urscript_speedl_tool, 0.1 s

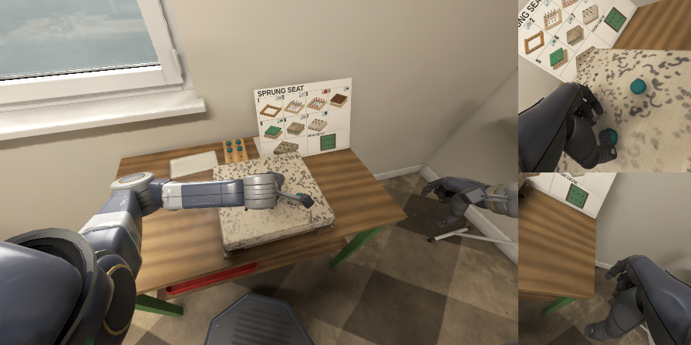R 465 445 256, -1 100 0, 13 0 99, 54, tips 15 0 124, 15 94 125, 6 44 75, -10 41 66, -21 39 59. L 52 525 338, 2 100 5, -30 5 -95, 15, tips 15 -27 102, 17 -70 107, 6 -44 74, -10 -40 66, -21 -39 59. Base. Head 11 50. Camera 611, 0 76 65, 100 0 0

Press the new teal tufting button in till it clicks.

speedl(in_tool([0.000, 0.005, 0.002, 0.00, 0.00, 0.00]), a=5) # right
rq_move(111) # right
set_thumb([0.000, 0.000, 0.000]) # right
set_index([0.000, 0.000, 0.000]) # right
set_middle([0.000, 0.000, 0.000]) # right
set_ring([0.000, 0.000, 0.000]) # right
set_little([0.000, 0.000, 0.000]) # right
speedl(in_tool([0.003, -0.010, -0.068, 0.00, 0.00, 0.00]), a=5) # left
rq_move(200) # left
set_thumb([0.005, 0.011, 0.012]) # left
set_index([0.000, 0.000, 0.000]) # left
set_middle([0.000, 0.000, 0.000]) # left
set_ring([0.000, 0.000, 0.000]) # left
set_little([0.000, 0.000, 0.000]) # left
set_base([0.000, 0.000, 0.00])
set_head([0.00, 0.00])
